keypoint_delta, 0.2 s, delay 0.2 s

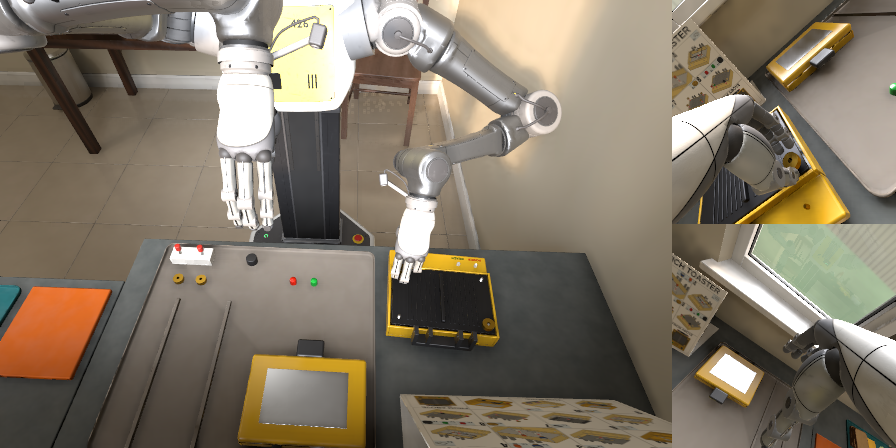R -96 393 392, 0 100 0, -4 0 -100, 104, tips 9 -10 133, 25 112 135, 7 113 135, -11 113 131. L 144 757 503, -1 100 0, 20 0 98, 26, tips 15 -29 135, 26 -71 135, 7 -72 136, -11 -44 67. Base. Camera 836, 0 77 64, 100 0 0

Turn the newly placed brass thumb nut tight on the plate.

R500500500 L498508501479501487527501511t501495500i500504501m500506500r500500504 B500500500
